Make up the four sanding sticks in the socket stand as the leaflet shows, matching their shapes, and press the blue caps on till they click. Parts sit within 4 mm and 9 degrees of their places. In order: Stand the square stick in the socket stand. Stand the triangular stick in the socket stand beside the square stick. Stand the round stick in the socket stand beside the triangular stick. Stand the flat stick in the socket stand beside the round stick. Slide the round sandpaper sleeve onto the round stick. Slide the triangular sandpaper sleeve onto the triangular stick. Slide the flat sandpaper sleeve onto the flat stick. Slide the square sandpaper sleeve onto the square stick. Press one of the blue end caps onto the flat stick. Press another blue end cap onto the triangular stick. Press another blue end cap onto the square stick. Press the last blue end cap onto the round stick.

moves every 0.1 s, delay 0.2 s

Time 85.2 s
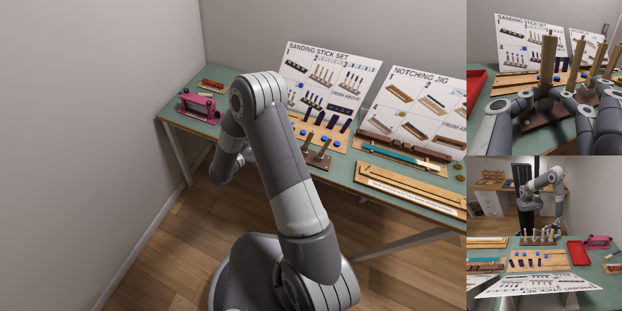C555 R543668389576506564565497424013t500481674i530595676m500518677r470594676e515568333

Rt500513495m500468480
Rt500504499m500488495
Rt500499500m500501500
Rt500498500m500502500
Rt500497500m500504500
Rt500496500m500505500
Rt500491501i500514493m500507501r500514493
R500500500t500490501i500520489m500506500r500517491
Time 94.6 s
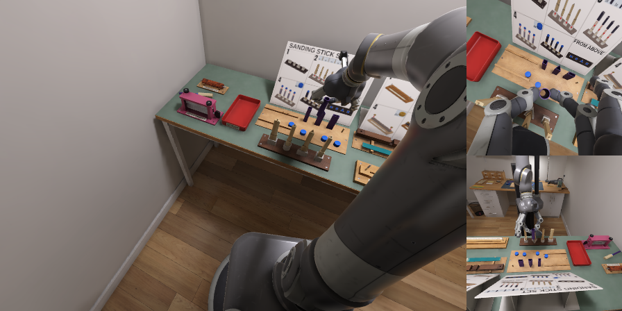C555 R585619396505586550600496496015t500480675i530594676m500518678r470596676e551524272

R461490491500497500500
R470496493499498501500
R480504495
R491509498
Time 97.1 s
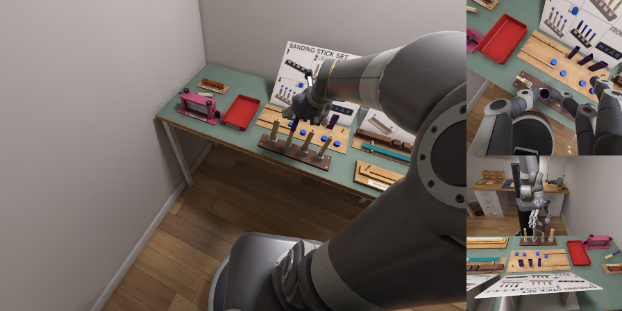C555 R562629383502587550600496503015t500480675i530594676m500518678r470596676e545522263

R500521500
R500516500
R500509500
R500504499
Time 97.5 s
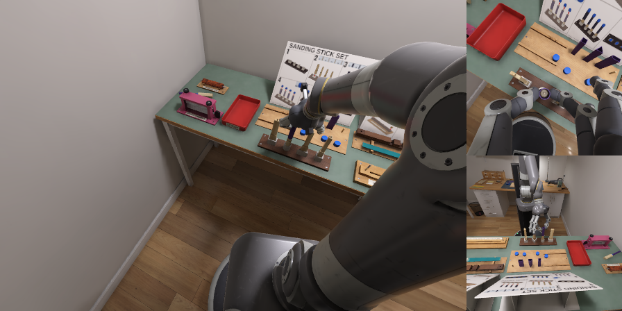C555 R562641383502587550600496503015t500480675i530594676m500518678r470596676e548523270

hold
hold
hold
Rt500505498m500492497
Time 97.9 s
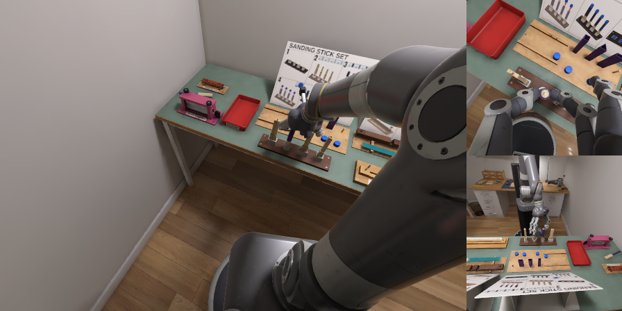C555 R562643383502587550600496503017t500479675i530594676m500519678r470596676e548523271

Rt500502499m500497499
Rt500499500m500501500
Rt500498500m500502500
Rt500497500m500503500
Rt500496500m500503500
Ri500502499r500502499
Rt500497500i500515492m500502500r500515492
R500499500i500520489m500502500r500520488
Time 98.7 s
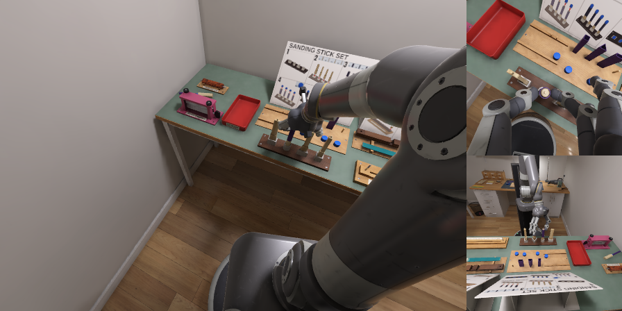C555 R562643383502587550600496503022t500476676i530594676m500522678r470596676e548523271

R500493499i500520488r500519488
R500485498t500498500i500515489m500502500r500514490
R502479498i500511491r500510493
R505478500499500500500r500507495
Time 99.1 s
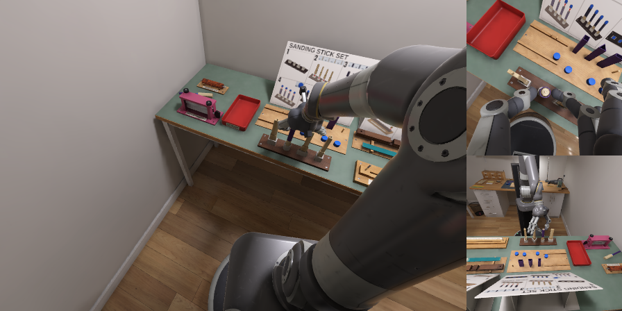C555 R562641383502587550600496503027t500474676i530615665m500524678r470616664e547523268

R511484508498500500500
R519492517497500500500i500502498
R528500526496499500500r500501499
R535504532495499500500
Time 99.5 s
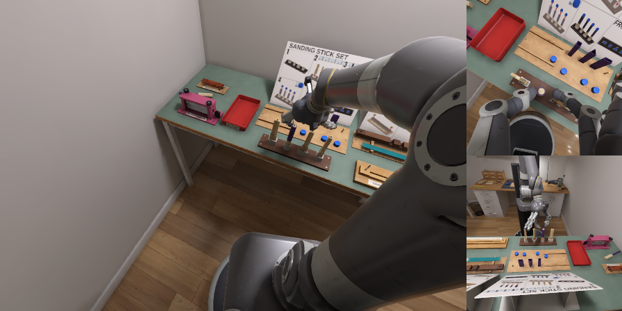C555 R565633384503587549600496503030t500472676i530623658m500526678r470624658e547523267

R538507535495499500500r500503497e526512543
R538509536494499499500e528516543
R538511536494500499500
R537513536495500500500
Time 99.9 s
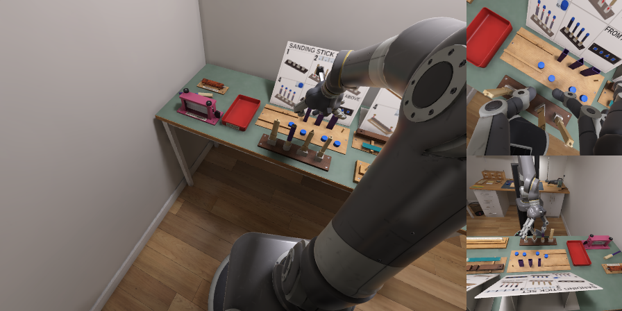C555 R581635399502591541600496505030t500472676i530624657m500526678r470623659e559529288

R536515536495499500500
R536516533496499499500
R529518528497500499500
R521519521498500499500
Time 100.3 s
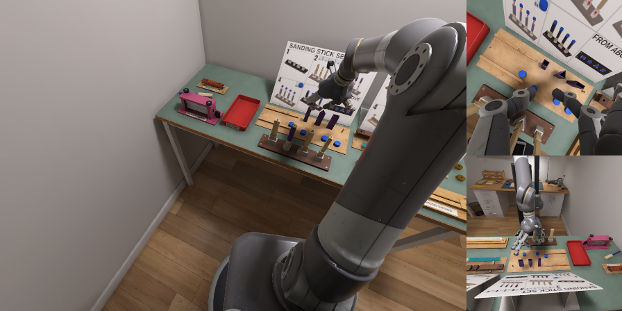C555 R596640412501594533600497506030t500472676i530624657m500526678r470622659e568537303

R512518512
R504515504
R500507500
hold
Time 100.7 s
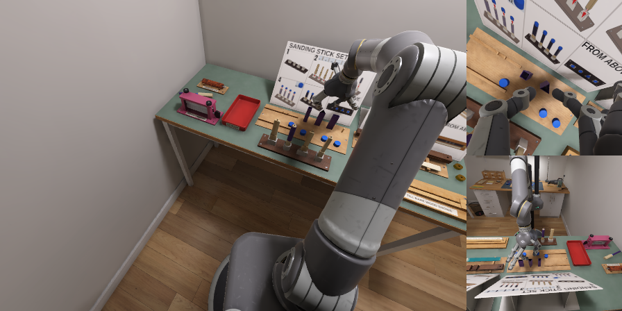C555 R606650422502596529600496507030t500472676i530624657m500526678r470622659e574548315

hold
R500500500
hold
hold
R500505500
